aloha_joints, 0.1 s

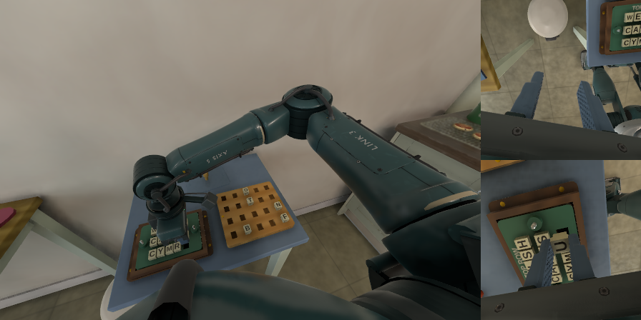R joints 96 4 -102 104 -87 77 9, 330 60 87, -1 -1 -100, -100 -1 1, 21. L joints 117 75 -88 119 -71 111 -152, 341 336 283, 0 1 -100, -32 -95 -1, 44. Torso joints 380. Base. Camera 110 -24 497, 72 -22 -65, -29 -96 0
[2.033, 1.317, -1.538, 2.069, -1.230, 1.933, -2.655, 0.40, 1.668, 0.070, -1.786, 1.819, -1.515, 1.351, 0.150, 0.19, 0.380, 0.000, 0.000, 0.000]

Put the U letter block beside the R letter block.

[2.033, 1.318, -1.538, 2.069, -1.230, 1.933, -2.655, 0.40, 1.631, 0.040, -1.816, 1.792, -1.555, 1.322, 0.161, 0.14, 0.381, 0.000, 0.000, 0.000]
